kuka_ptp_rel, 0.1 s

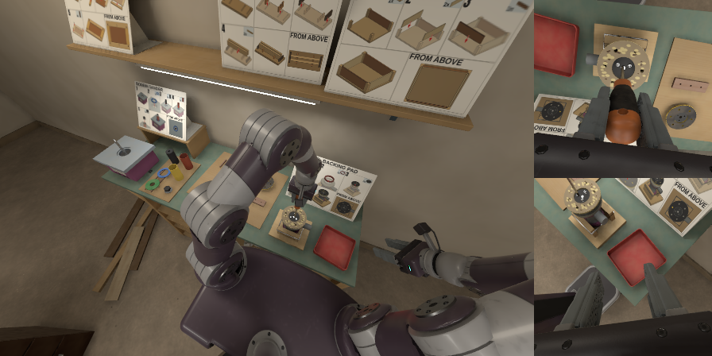R joints 41 7 24 130 62 41 29, 325 -247 376, 33 47 -82, 81 -58 -1, 50. L joints -20 16 32 100 0 33 16, 401 65 335, 1 0 -100, 7 100 0, 33. Torso joints 969. Base. Camera 10 30 977, 55 25 -80, 42 -91 0

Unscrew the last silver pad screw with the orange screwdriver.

L: PTP_REL {A1 -0.01, A2 0.14, A3 -0.10, A4 -0.15, A5 -0.19, A6 0.32, A7 -11.85}
L: GRIP(0.4)
